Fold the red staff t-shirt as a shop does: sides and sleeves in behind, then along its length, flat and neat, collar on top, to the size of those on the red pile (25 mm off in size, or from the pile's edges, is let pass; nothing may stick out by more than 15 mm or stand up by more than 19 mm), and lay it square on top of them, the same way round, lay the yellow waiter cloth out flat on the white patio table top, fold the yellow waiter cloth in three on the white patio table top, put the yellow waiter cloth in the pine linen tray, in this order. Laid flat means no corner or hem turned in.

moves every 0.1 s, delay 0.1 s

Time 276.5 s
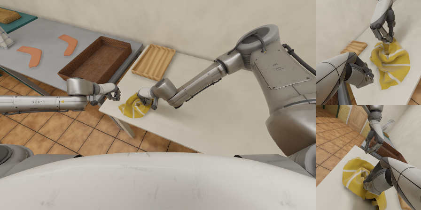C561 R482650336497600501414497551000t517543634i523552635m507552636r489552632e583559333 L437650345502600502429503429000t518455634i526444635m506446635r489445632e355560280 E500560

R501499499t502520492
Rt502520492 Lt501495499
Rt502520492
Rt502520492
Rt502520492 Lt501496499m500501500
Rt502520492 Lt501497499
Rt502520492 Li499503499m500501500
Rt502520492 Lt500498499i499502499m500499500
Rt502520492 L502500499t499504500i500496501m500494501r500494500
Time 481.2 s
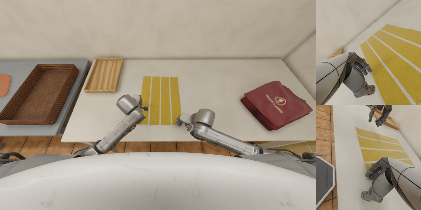C561 R544681309516597484432523569045t514520634i525581635m506581635r489582631e623622248 L469668339499600494497494400040t514477634i525421635m506421635r489421631e415642252 E500560

hold
Rm501502501
hold
Ri500503501
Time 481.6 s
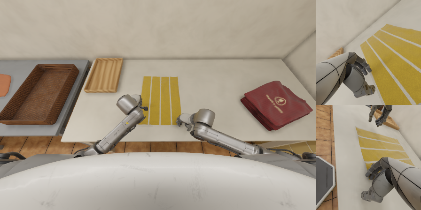C561 R544681309516597484432523569045t514520634i525581635m507581635r489582631e623622248 L469668339499600494497494400040t514477634i525421635m506421635r489421631e415642252 E500560

hold
hold
hold
Rm499502500
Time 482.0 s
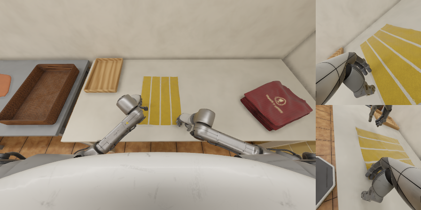C561 R543681309516597484432523569045t514520634i525581636m507581636r489582631e623622248 L469668339499600494497494400040t514477634i525421635m506421635r489421631e415642252 E500560

hold
hold
hold
hold
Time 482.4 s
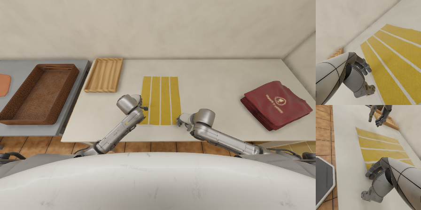C561 R543681309516597483432523569045t514520634i525581636m506582635r489582631e623622248 L469668339499600494497494400040t514477634i525421635m506421635r489421631e415642252 E500560

hold
hold
Ri501504501
Ri501504500
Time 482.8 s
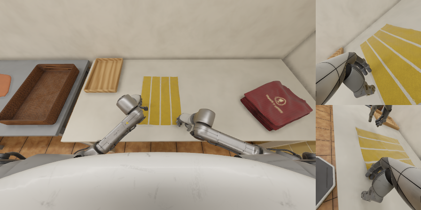C561 R543681309516597483432523569045t514520634i525581636m506582635r489582631e623622248 L469668339499600494497494400040t514477634i525421635m506421635r489421631e415642252 E500560

hold
R500502498m501501501
R500502498
R500503498m501500501
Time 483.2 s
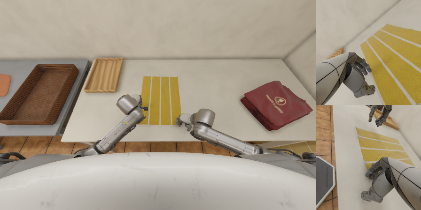C561 R544681309516597483432523569046t514520634i525581635m507582635r489582631e623622248 L469668339499600494497494400040t514477634i525421635m506421635r489421631e415642252 E500560

hold
Rm500501501
hold
hold
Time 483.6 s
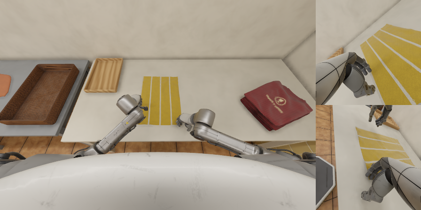C561 R544681309516597483432523569045t514520634i525581635m507581635r489582631e623622248 L469668339499600494497494400040t514477634i525421635m506421635r489421631e415642252 E500560

hold
Ri500503501
hold
Rm499502501
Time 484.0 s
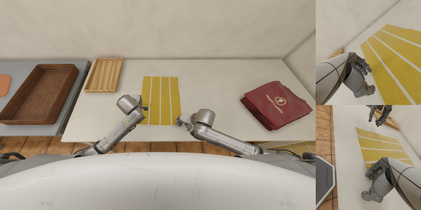C561 R544681309516597484432523569045t514520634i525581635m507581635r489582631e623622248 L469668339499600494497494400040t514477634i525421635m506421635r489421631e415642252 E500560

Rm499502500
hold
hold
hold
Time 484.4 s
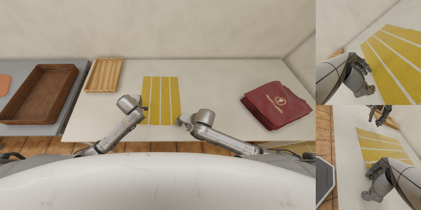C561 R543681309516597483432523569045t514520634i525581635m506581635r489582631e623622248 L469668339499600494497494400040t514477634i525421635m506421635r489421631e415642252 E500560

hold
hold
Rm501501501
hold
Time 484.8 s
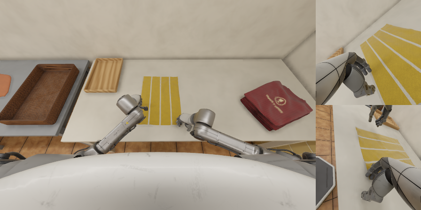C561 R543681309516597483432523569045t514520634i525581635m506582635r489582631e623622248 L469668339499600494497494400040t514477634i525421635m506421635r489421631e415642252 E500560

Ri501504501
hold
Rm500502500
hold
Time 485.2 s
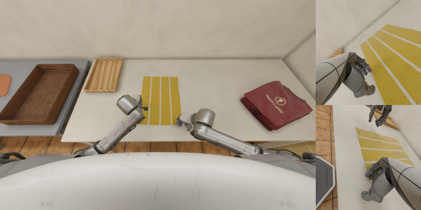C561 R544681309516597483432523569045t514520634i525581636m507581636r489582631e623622248 L469668339499600494497494400040t514477634i525421635m506421635r489421631e415642252 E500560

R500503498
Ri501504500
hold
hold
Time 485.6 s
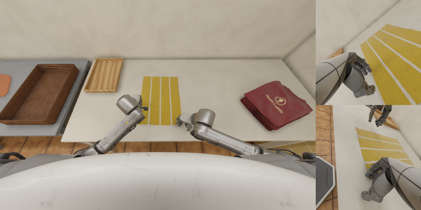C561 R544681309516597483432523569046t514520634i525581635m507582635r489582631e623622248 L469668339499600494497494400040t514477634i525421635m506421635r489421631e415642252 E500560

Rm500500501
hold
hold
hold
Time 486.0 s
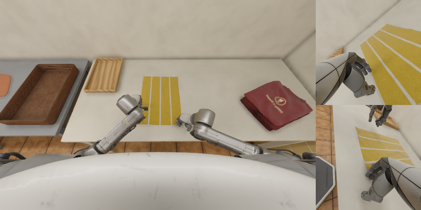C561 R544681309516597483432523569045t514520634i525581635m507581635r489582631e623622248 L469668339499600494497494400040t514477634i525421635m506421635r489421631e415642252 E500560

hold
Rm500501500
hold
Ri500503501
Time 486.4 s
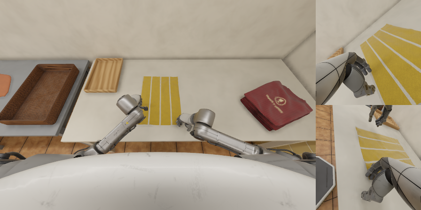C561 R544681309516597483432523569045t514520634i525581635m507581635r489582631e623622248 L469668339499600494497494400040t514477634i525421635m506421635r489421631e415642252 E500560

hold
hold
hold
hold
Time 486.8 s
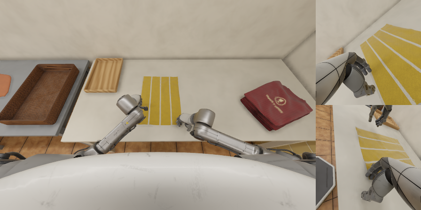C561 R543681309516597483432523569045t514520634i525581636m507581635r489582631e623622248 L469668339499600494497494400040t514477634i525421635m506421635r489421631e415642252 E500560

hold
hold
hold
hold
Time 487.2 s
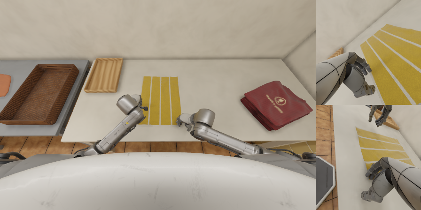C561 R543681309516597483432523569045t514520634i525581636m507581635r489582631e623622248 L469668339499600494497494400040t514477634i525421635m506421635r489421631e415642252 E500560

hold
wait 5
Ri501504501
hold
R500499499500500500500
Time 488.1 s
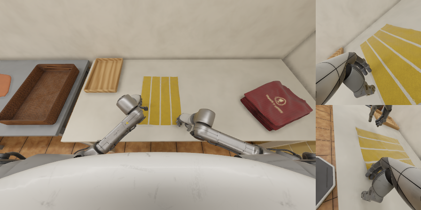C561 R543681309516597483432523569045t514520634i525581636m507581635r489582631e623622248 L469668339499600494497494400040t514477634i525421635m506421635r489421631e415642252 E500560

R501499498i501504500
R501499497
R501495497m500499500
R500490498500500499500i500499500
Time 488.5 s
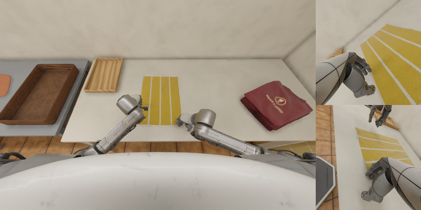C561 R544680308516597483432523569047t514520634i526585636m507582635r489582631e624621248 L469668339499600494497494400040t514477634i525421635m506421635r489421631e415642251 E500560

R499486500500502500500i499497500
R498484502501504501500
R494483506502508502500
R489484510503512502500i500499500
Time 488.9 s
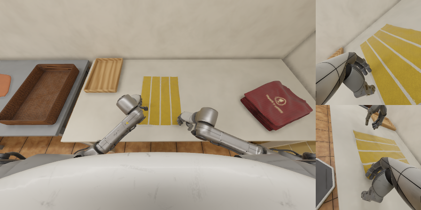C561 R543674310513598484436521574045t514520634i525582636m507581635r489582631e623621248 L469668339499600494497494400040t514477634i525421635m506421635r489421631e415642251 E500560

R486487512504513502500
R486489512504513502500
R487493511503512502500
R490497509503510501500
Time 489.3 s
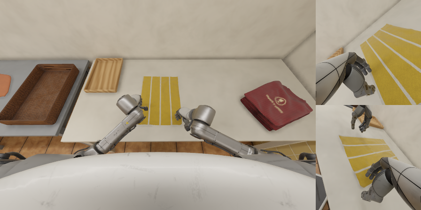C561 R537669315507599487451515586045t514520634i525581636m507581635r489582631e615628247 L469668339499600494497494400040t514477634i525421635m506421635r489421631e415642251 E500560

R494499504
R498499500
hold
hold
B501500500
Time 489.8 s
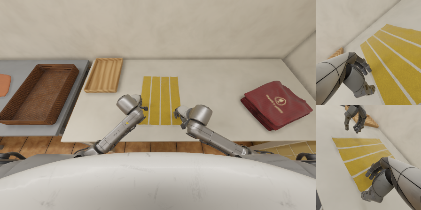C561 R536669317506599488455514588045t514520634i525581636m507581635r489582631e612630247 L469668339499600494497494400040t514477634i525421635m506421635r489421631e415642251 E500560

B509500500
B522499500
B534498500
B541498500
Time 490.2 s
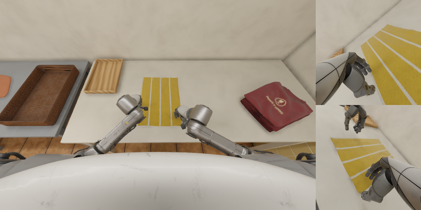C560 R536669318507599489455513588045t514520634i525581636m507581635r489582631e613630252 L469668340499600495497495400040t514477634i525421635m506421635r489421631e415642256 E500560

B542498500
B534499499
B521499499
hold
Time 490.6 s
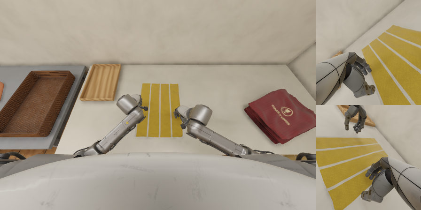C561 R536669315506599487455514588045t514520634i525581636m507581635r489582631e612630245 L469669338499600493497493400040t514477634i525421635m506421635r489421631e415641249 E500560

hold
hold
hold
hold
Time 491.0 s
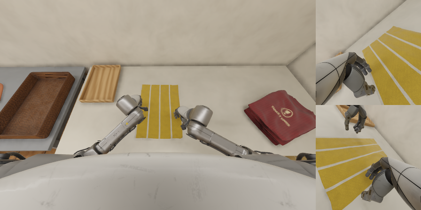C561 R536669317506599488455513588045t514520634i525581636m507581635r489582631e612630248 L469668339499600494497494400040t514477634i525421635m506421635r489421631e415642253 E500560

hold
hold
hold
hold
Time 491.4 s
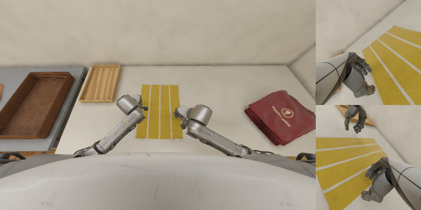C561 R536669316506599488455514588045t514520634i525581636m507581635r489582631e612630247 L469668339499600494497494400040t514477634i525421635m506421635r489421631e415642251 E500560

hold
R500500501500501500500t500501500i500498500r500497500
R499500502501503500500t500506499i500496499m500498500 L499501498
R499501504502505501500t500502500i500498500r500499500 L499502496501500500500
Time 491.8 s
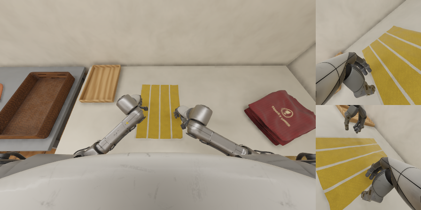C561 R536669317506599488456513589044t514520634i525580636m507581635r489580631e612630247 L469668339499600494497494400040t514477634i525421635m506421635r489421631e415642251 E500560

R499502506502507501500t500504500i500497500r500499500 L499502494
R499503508502509501500t500499500i500501500 L499503494501500500500
R499504510503510501500i500500499 L498504494
R498503510503510501500t500499500i500501500 L498504494502500500500
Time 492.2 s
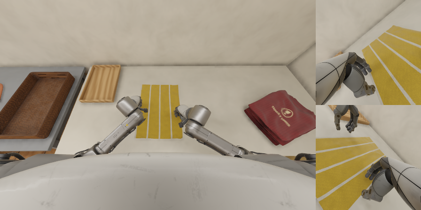C561 R535671321503599490467510594039t514523634i525578635m507579635r489579631e607633245 L469670337499600495497495400040t514477634i525421635m506421635r489421631e414642248 E500560

R498503510503511500500 L499504493502499499500
R498503510503511500500 L499505493
R499504509504511500500 L498505493501500500500
R499504510504511500500 L498504494502500500500
